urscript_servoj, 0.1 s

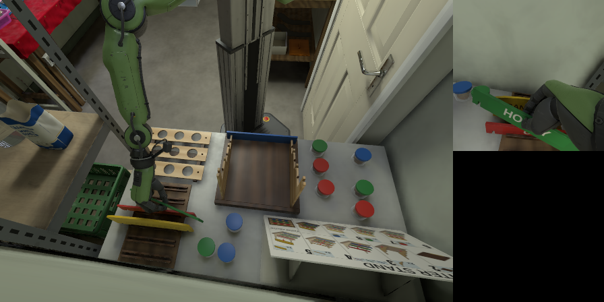R joints -49 80 69 -3 138, 319 -687 101, 31 15 -94, 49 -87 3, 1, tips 15 39 124, 23 55 125, 6 54 126, -10 37 59. Torso joints 802. Base. Camera 624 -631 741, -44 28 -85, 61 79 -6
servoj([-0.8523, 1.3935, 1.2043, -0.0590, 2.4040])
rq_move(252)
set_thumb([0.015, 0.039, 0.124])
set_index([0.023, 0.055, 0.125])
set_middle([0.006, 0.054, 0.126])
set_ring([-0.010, 0.037, 0.059])
set_torso([0.802])
set_base([0.000, 0.000, 0.0000])

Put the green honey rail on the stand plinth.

servoj([-0.8684, 1.4419, 1.3225, -0.2529, 2.4761])
rq_move(255)
set_thumb([0.017, 0.056, 0.118])
set_index([0.022, 0.048, 0.122])
set_middle([0.005, 0.046, 0.122])
set_base([0.000, 0.000, -0.0002])
